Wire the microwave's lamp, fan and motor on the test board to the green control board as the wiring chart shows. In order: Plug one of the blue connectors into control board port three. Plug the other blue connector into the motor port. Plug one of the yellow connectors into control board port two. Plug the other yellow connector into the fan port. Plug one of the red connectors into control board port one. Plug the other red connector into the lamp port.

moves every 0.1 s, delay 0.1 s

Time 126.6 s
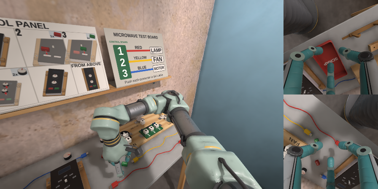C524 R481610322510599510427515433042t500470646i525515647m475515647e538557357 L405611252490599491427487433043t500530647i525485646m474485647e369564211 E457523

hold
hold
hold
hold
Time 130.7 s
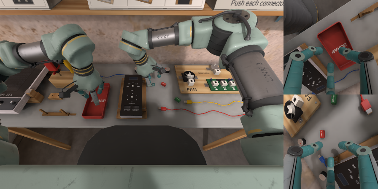C556 R516605348541590515416543468042t500470646i525515647m475515647e560535321 L451597314486599500401486501043t500530647i525485646m474485647e391550304 E500554

R495523554
R500524549501499500500
R502523543
R502519533
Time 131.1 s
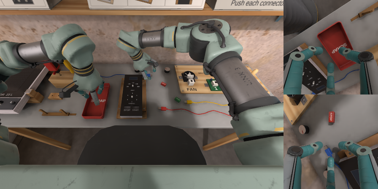C556 R513612365542589516418545466042t500470646i525515647m475515647e549541321 L451597313486599500401486501043t500530647i525485646m474485647e391550304 E500554

R502514523
R502508513
hold
hold
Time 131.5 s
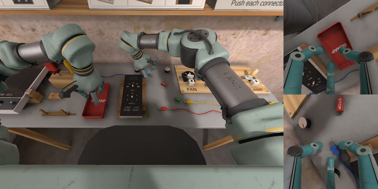C556 R513617372542589516418545466042t500470646i525515647m475515647e543547321 L451597313486599500401486501043t500530647i525485646m474485647e391550304 E500554

hold
hold
R502502499t500504500i496498500m504498500
R503506500t500512500i489494500m511494500
R504511501i489494500m511494500
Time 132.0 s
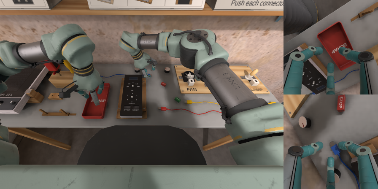C556 R513617373542589517417545466041t500471646i525514647m475514647e543547321 L451597313486599500401486501043t500530647i525485646m474485647e391550304 E500554

R504514502t500506500i495497499m505497499
R503513501t500508496i488493494m512493494
R502511500t500503500i497498500m503498500
R502507499t500504499i494497498m506497498
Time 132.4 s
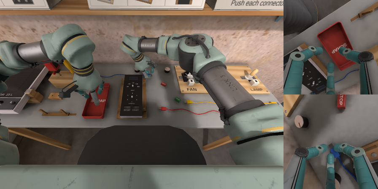C556 R514622374542589517417545466014t500484645i514507645m486506645e543550321 L451597313486599500401486501043t500530647i525485646m474485647e391550304 E500554

hold
hold
hold
hold
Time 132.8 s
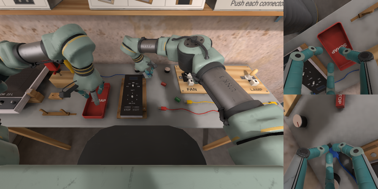C556 R514622374542589517417545466012t500486645i514504645m487503644e543551321 L451597314486599500401486501043t500530647i525485646m474485647e391550304 E500554

hold
R506503499 L501499501500500501500
R510502499 L500500505500500503500
R520502499 L499503513500500508500
R530502498 L497505522500500513500e517478512
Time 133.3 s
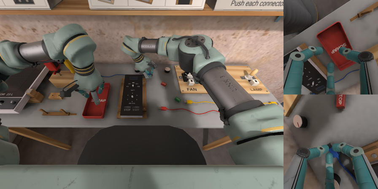C556 R515622374542589517417545466012t500486645i514504645m486503644e543551321 L451597315485599500401485501043t500530647i525485646m474485647e392550304 E500554

R540502497 L496507530500500518500e525468517
R546502496 L494509536501500521500e532464519
R549502496 L493510539501500523500e540467521
R549502496 L492511540501500524500e544471521
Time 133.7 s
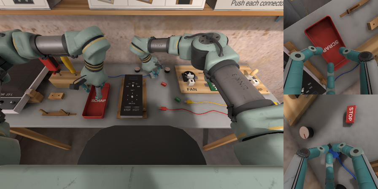C556 R525622373542589517417545466012t500486645i513504644m486504645e553549322 L449600324467594500406467501043t500530647i525485646m474485647e398542309 E500554

R546502496 L492510538501500523500e546477520
R542502496 L493509535501500521500
R533502496 L495506528501500517500
R525502497 L496504520501500512500
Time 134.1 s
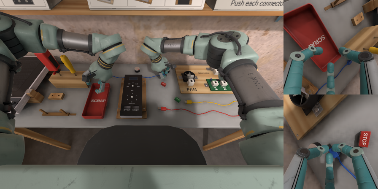C556 R538622372541589517417545466012t500486645i513504644m486504645e566548321 L445603336445584500416445501043t500530647i525485646m474485647e412534315 E500554

hold
R509502498 L499500505
hold
hold
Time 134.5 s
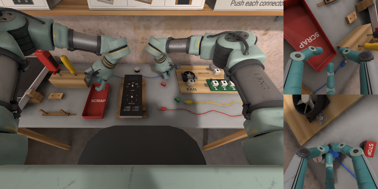C556 R542622372541589517417545466011t500486645i513504644m486504645e571548321 L444604340439579501421439500043t500530647i525485646m474485647e418532317 E500554

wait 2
L501499499500500501500
Rm505501499
Rt500496500i500503500m501503500 L501500504
Rt500489501i507507501m494507501 L500501510
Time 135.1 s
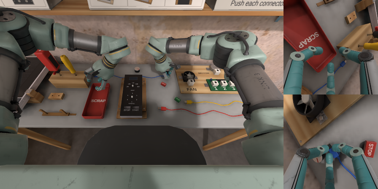C556 R542622372542589517417545466012t500486645i513504644m486504645e571548321 L444604340438579501421438501043t500530647i525485646m474485647e419532317 E500554

R504501498t500485502i512510502m489510502 L500503520500501500500
R502500498500501499500i512510502m489511502 L498505530
R499495499501503498500t500494501 L497507541
R495493499501507496500i506504501m494505501 L496509550500502500500
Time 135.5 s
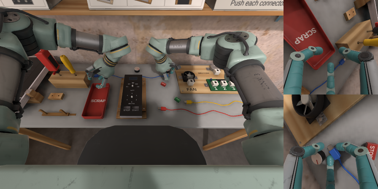C556 R543623372542589517417545466035t500473646i521512646m478511646e571548320 L444605345438579501421438501043t500530647i525485646m474485647e420533318 E500554

R491491499502511493500i504503501m496504501 L493513556
R488489499503514491500i501501501m499501501 L490515558
R485489498503516489500 L484520550501502500500
R484490498503517489500i499499500m501499500 L479523537
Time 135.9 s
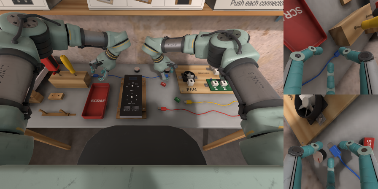C556 R541621372548586514417550475045t500471647i527516647m473516647e564547321 L442609362438579501421438502043t500530647i525485646m474485647e426537320 E500554

R485492498503515490500 L478523523
R488494498502512493500 L481518513
R492496498 L488511506
R497497498501503498500
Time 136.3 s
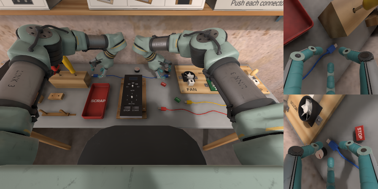C556 R537619371560580507421560490044t500471647i526515647m473515647e550547321 L436616372438579502421438503043t500530647i525485646m474485647e429544321 E500554

hold
hold
hold
R501499498500500500500
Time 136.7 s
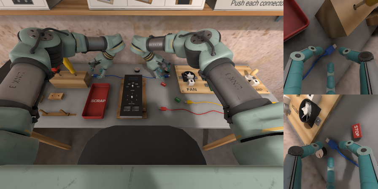C556 R536618371561579506421561493044t500471647i526515647m473515647e548547321 L434618373438579502421438503043t500530647i525485646m474485647e428546321 E500554

hold
hold
hold
R502499498 L501498498
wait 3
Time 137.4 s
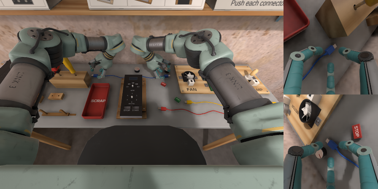C556 R536618371561579506421561493044t500471647i526515647m473515647e548547321 L435618373438579502421438503043t500530647i525485646m474485647e428546321 E500554

R505502498500501500500 L495502499
R509506498500502500500 L490506499
R512510498500503500500 L487510499
R512511498 L488511499
R509508498 L492508498
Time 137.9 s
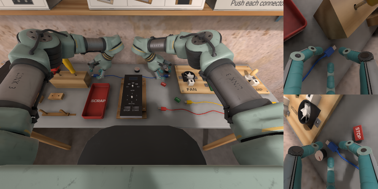C556 R538620371561579505421561494044t500471647i526515647m473515647e549549321 L432620373438579503421438503043t500530647i525485646m474485647e427547320 E500554

hold
hold
Rm501500500
L500499499
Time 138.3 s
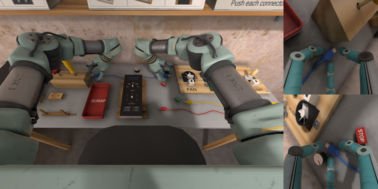C556 R540622371561579504421561495043t500471647i526514647m474515647e550550321 L430622373438579502421438503043t500530647i525485646m474485646e425548320 E500554

hold
Rt500506500i496498500m505498500 L500500499t500494500i496502500m504502500
R501501499
R501502499t500506500i496498500m505498500 L500501499t500494500m504502500
R501502499t500506500i496498500m505498500 L500502499t500494499i496502500m504502500
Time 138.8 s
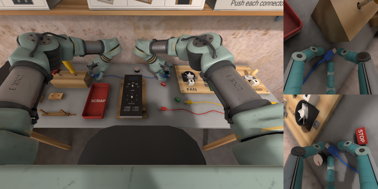C556 R540622371561579504421561495034t500476647i523512646m478512647e550550321 L430622373438579502421438503034t500524647i522487646m478487646e425549320 E500554

R501502498t500506500i496499500m504498500 Lt500495500m504502501
R501502498t500506499i496499500m504498500 L500502498t500495500i496501501
Rt500506499i496499500m504498500 Lt500496500i496501500m504501500
Rt500505500i496499501m504499501 Lt500495500i496501500m505502500
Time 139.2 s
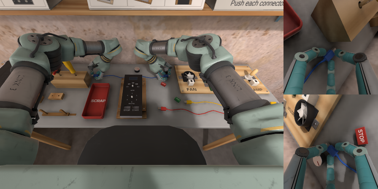C556 R540623371561579504421561495022t500483646i518509646m483509646e550551322 L430623373438579503421438503024t500518647i518490646m481491647e426549320 E500554

Rm504499501 L500501499t500495500i496501500m505501500
Rt500504500i496499500m504499500 Lt500495500i496501500m504501500
Rt500505500i500502500m500501500 Lt500495500i501498501m500499500
Rt500505500 Lt500495500
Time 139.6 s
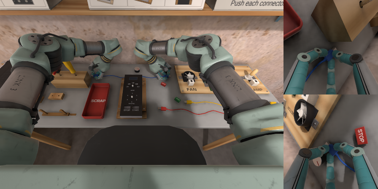C556 R540623371561579504421561495015t500487647i516507647m485507647e550551322 L430623373438579503421438503015t500513647i516493646m485493647e426549320 E500554

R501500499t500505500 Lt500495500
Rt500507496i488495495m513494494 Lt500492495i488505494m513506494
Rt500504497i491496497m510496496 Lt500493495
Lt500496497i491504496m509504496
Rt500505497i491497496m509497496 L501499498t500495497m509503496
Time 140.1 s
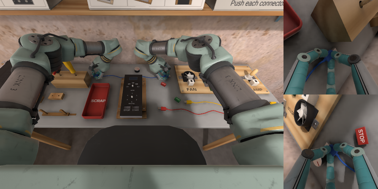C556 R540623371561579504421562495011t500491646i515507646m487506646e550551322 L430623373438579503421438503011t500509646i515493645m486494646e426549320 E500554

R501497499t500506497i490497496m510497496 L501496498t500493497i490504496m510504496
R501493498t500507496i489496495m511496495 L501492498t500492496i489504495m511504495
R503486498t500508495i488495494m512495494 L502485498t500491495i488505494m512505494
R506479496t500506497i486495493m514495493 L505479497i486506493m514505492
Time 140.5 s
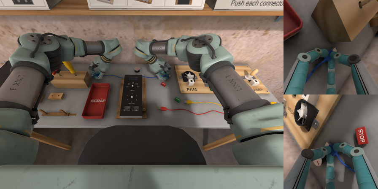C556 R540623371561579504421562495009t500493645i515507646m487506646e550551321 L430623373438579502421438503009t500507645i515493646m486494646e426549320 E500554

R514473493i485494492m515494492 L513473494i484506492m516506491
R521470489t500504498i483494491m517494491 L521470488i483507491m517506491
R526471479t500505497m518493490 L526470479t500495498i484506492m516506492
R526473469i481493490m519493490 L526472468t500495497i483505491m517506491
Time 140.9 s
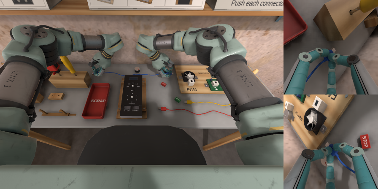C556 R543616369561579504421562495007t500495644i515506646m487505646e555545321 L433616372438579503421438503005t500502642i514496645m487496645e426544320 E500554

R519477454t500506497i480493489m520493489 L519476454t500495497i484505491m517506490
R511480443t500506496i479492488m521493488e538481493 L511479442t500495497
R504482436499501501500t500507496i478492487m522492487 L505482434500500499500t500495497i483506490m519507489
R501484436499501503500t500508496i477492487m523492486 L503484434499500497500t500494496i482506489m520507488
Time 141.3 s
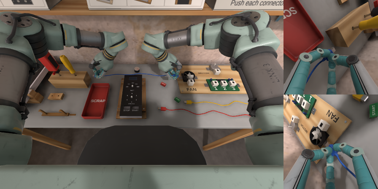C556 R549608355561579505421561495006t500496643i514506646m487505646e568536320 L440608357438579503421438503001t500501641i512498644m488497645e423536319 E500554

R498486445499502507500t500508496i476491486m524492485 L507486443499499492500t500493496i480506489m521508487
R497489456499502513500t500508495i475491484m525491483 L512489455499499487500t500493495i479506487m521508486
R495491469499502518500t500508495i474491484m527491483 L517491468499499481500t500495497i482505490m519507488
R494493478499502523500t500509494i473490482m527491481 L520492478499499477500t500502501i489499496m512502494
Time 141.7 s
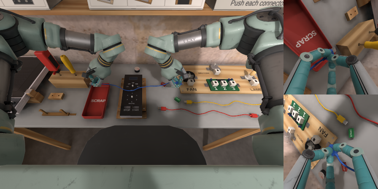C556 R548604339554584504416554495005t500497643i514506646m487505646e579533318 L442604341445584503416445503001t500499640i512500644m488497645e413532315 E500554

R494493483498503525500i472490481m528490481 L522493483499499475500
R493493485498503526500t500510494i471489480m529490480 L523493485499499474500t500494496i479504488m522509486
R493494485499502526500t500510494i470489479m530490479 L524493485499499474500t500490492i475507483m525511481
R493494486499502526500t500511493i469489478m531489477 L524494486499499474500t500490492i474507482m526512480
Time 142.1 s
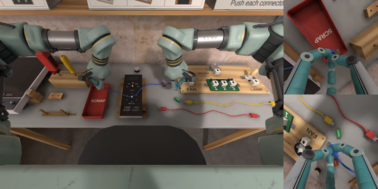C556 R545603334530595501405530497005t500497643i514506645m488505646e592538313 L450602335469595501405469503001t500498640i512501644m489497645e403537311 E500554

R493494486499502526500i468488477m532489476 L523494486500499474500m527513480
R493494486499502526500i467488476m533488475 L523495486500499474500t500496498i477501486m528512479
R493495487499502526500t500512493i466488475 L522495486500499474500t500500501i481498490
R494495487499502524500t500511493m534488474 L521495487499499475500t500505504i488493497m521513482
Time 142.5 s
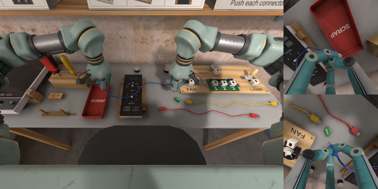C556 R543602330506600501400506499005t500497643i514506645m488505646e605546307 L457601331493600501400493502006t500488632i503512634m492495645e395545307 E500554

R495496490499502520500 L517495489499499480500t500513510i492490500m512511489
R497496492499502514500i466488474 L512496492500500485500t500518513i498486504m505507495
R498497495500501508500t500510494 L507497495500500492500t500522515i506482507m497503500
Lt500521514m497502500
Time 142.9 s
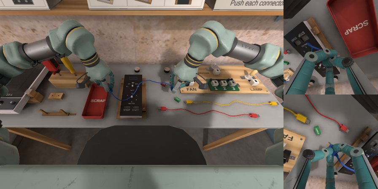C556 R540600327482598500402482501004t500497643i514506645m488505646e613554300 L464600328518598500402518501006t500490634i508510640m491493645e389553303 E500554

R500499499500500502500i466488475m535489473 L501499499t500513510i500489503m503501499
R500499499 Lt500503505i493497500m508502498
hold
Rt500509495i466489475m534489474 Lt500494499i492503498m508505497
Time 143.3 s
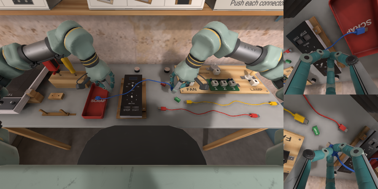C556 R540600326480598500402480501004t500497643i514506645m488505646e615555299 L464600328520598500402520501002t500505645i511495645m491495646e388554302 E500554

Lt500497499i496502499m505503498
Rt500508495i466489474
Rm535489473
Li496503498
